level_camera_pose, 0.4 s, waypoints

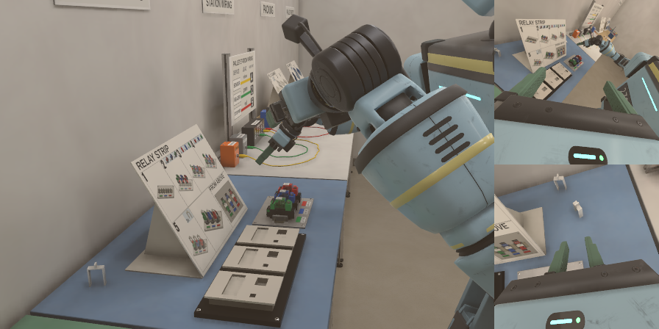R 35 412 1483, -66 74 16, 23 -1 97, 32. L 90 117 707, -11 34 93, 93 -29 22, 110. Base. Camera 542, -1 28 96, 100 3 0
R509603621434574516523499597032 L522529427489534593593471522110 B500500500

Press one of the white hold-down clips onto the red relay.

B511445501
